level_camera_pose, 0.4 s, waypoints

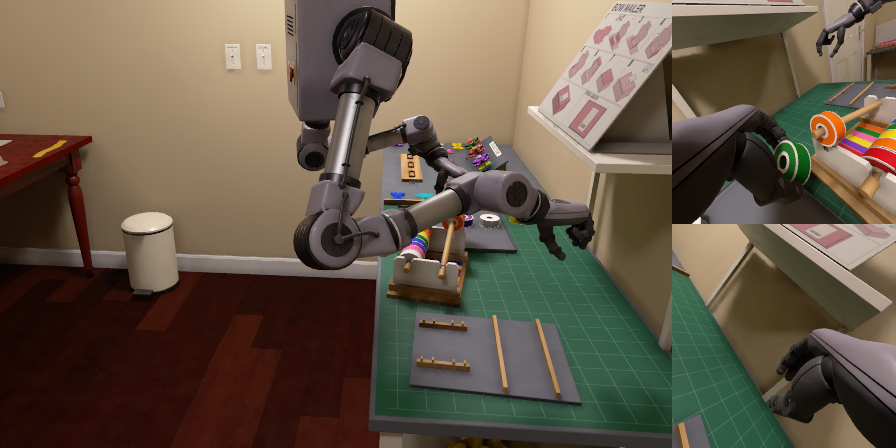R 449 453 997, 42 91 7, 82 -41 40, 30, tips 15 24 124, 22 69 125, 5 69 126, -11 40 66, -27 38 59. L 323 538 1467, -3 91 -42, -80 23 56, 52, tips 15 -12 124, 23 -79 125, 5 -78 125, -12 -43 56, -28 -40 51. Base. Camera 670, 0 38 93, 100 0 0
R612613499542591507582459540030t500500500i500500500m500500500r500500500l500500500 L581634617497591458420523556052t500500500i500500500m500500500r500500500l500500500 B500500500

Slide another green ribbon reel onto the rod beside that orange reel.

R612613499541591507583459539030t500500501r500500499 L581633613489575435414526544037t501485498i499508499m500507498l500501500
